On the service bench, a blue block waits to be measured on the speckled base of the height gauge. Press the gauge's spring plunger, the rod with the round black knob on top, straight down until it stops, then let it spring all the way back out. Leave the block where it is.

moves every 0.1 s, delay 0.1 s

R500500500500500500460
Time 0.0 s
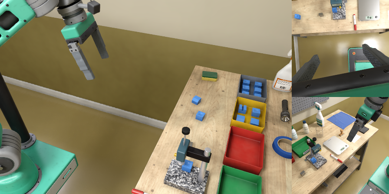C539 R463597411527596497478503402110e377576373

R503501500501502500460
R508503499503505500460
R515506498506510500500
R520509496508514500460
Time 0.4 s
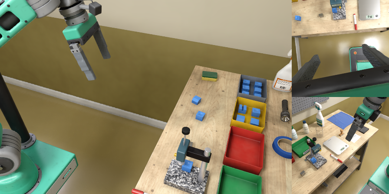C539 R465598411527596499472506404100e378576374

R525510495510517499460
R528511494510518498460
R531511492510519498460
R532512491510519498460
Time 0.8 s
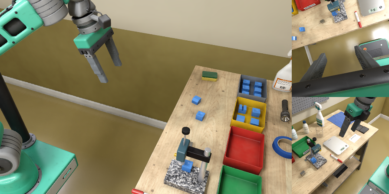C539 R476602409528596505451519415064e380576375

R534513491510519498460
R535513490510519497460
R538513489510519496460
R541515487510519496464
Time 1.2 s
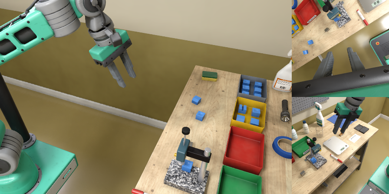C539 R489608406533594510432530433028e384577375

R544517487509519495500
R546519486509520495500
R548522486508520494500
R551525486508519494500
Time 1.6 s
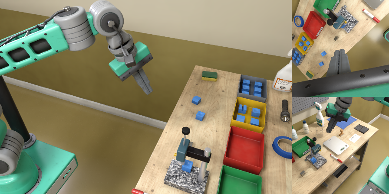C539 R506616401540591512420541457000e391578376

R553529487507518494500
R552532487506517494500
R548533488504515494500
R542532490503513495500e525512503
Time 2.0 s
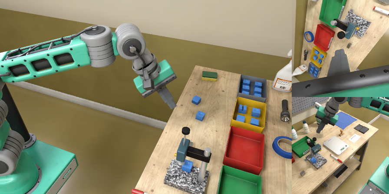C539 R526628396548587509415549480000e401580377

R533527493503509496500
R524521495502507497500
R514512497
hold
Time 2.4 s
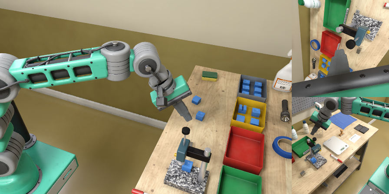C539 R536636393552585506415552490000e408584378

hold
R500500500
hold
R500502500
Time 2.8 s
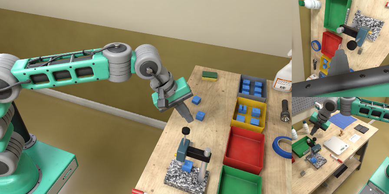C539 R536637393552585506416553489000e408584378

R499508498
R499514496
R499518495
R500520496
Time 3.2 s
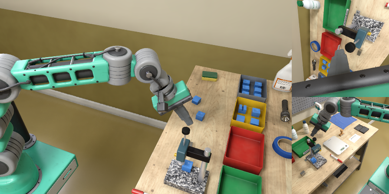C539 R536641392552585506416553490000e408584378

R499522498
R499524500
R500524500
R500525500
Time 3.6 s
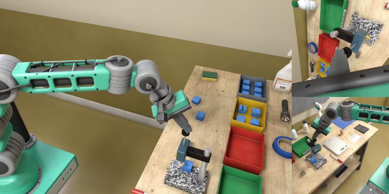C539 R536650392552585506416553490000e408584378

R500522500
R500519500
R500515500
R499512500
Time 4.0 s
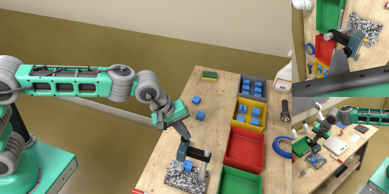C539 R536657392553585506416553490000e409585378

R499508500
hold
hold
R500501500
R500494500
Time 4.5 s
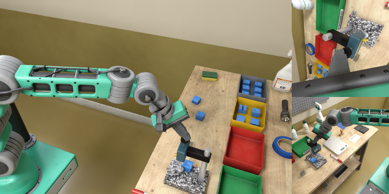C539 R536657392553584506416554490000e409585378

R499484500
R499474500
R500470500
R500468500500500500540
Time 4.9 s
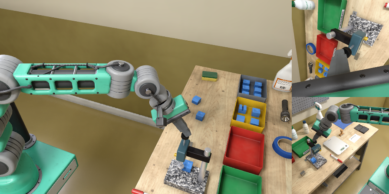C539 R536649392552585506416553489000e408584378

R498465500500500500540
R494463499500500500540
R488463499500500500540
R482466498500500500540
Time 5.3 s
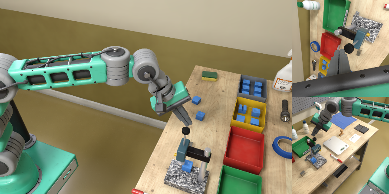C539 R534636392552585506416553489009e406583377

R478470497500500500540
R476474497500500500540
R477480497500500500540
R480484498500500501540
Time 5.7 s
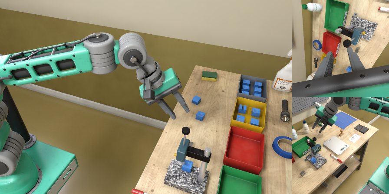C539 R525625391553585506416553490045e397580377

R485489498500500501540
R490493498500500501540
R495497499500500500540
R498498500500500500538
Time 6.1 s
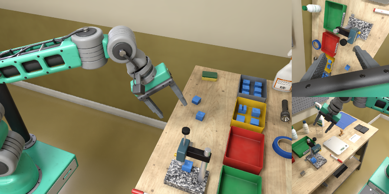C539 R520622390552585506416553490081e393579376

hold
hold
hold
hold
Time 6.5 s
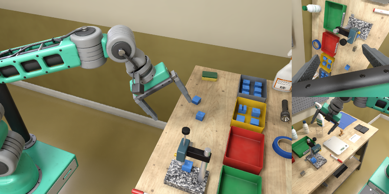C539 R520622390552585506416553490110e393579376

hold
hold
hold
hold
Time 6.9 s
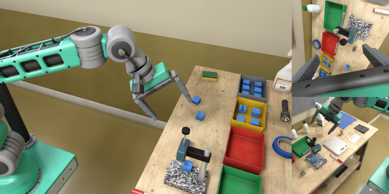C539 R520622390552585506416553490110e393579376

hold
hold
hold
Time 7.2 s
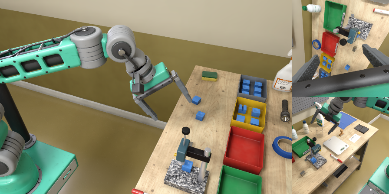C539 R520622390552585506416553490110e393579376

hold
hold
hold
hold
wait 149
done
